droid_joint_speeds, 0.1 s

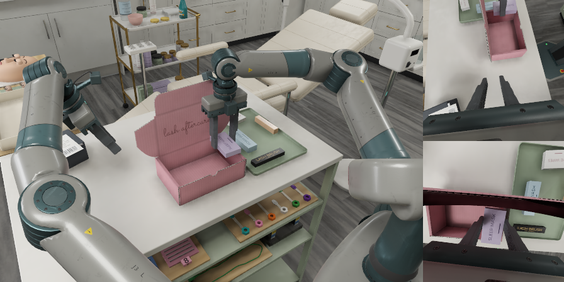R joints 117 38 -102 96 -68 94 -108, 607 -220 969, -1 0 -100, -27 -96 1, 54. L joints 110 15 -94 44 126 -96 -68, 748 78 1036, -9 -41 -91, -98 21 0, 34. Torso joints 524. Base. Camera 45 390 1597, 57 -56 -60, -70 -71 1

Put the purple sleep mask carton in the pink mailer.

[-0.09, -0.57, 0.08, -0.37, -0.01, -0.03, 0.06, 0.64, 0.00, 0.00, 0.00, 0.00, 0.00, 0.00, 0.00, 0.74, -0.001, 0.000, 0.000, 0.00]
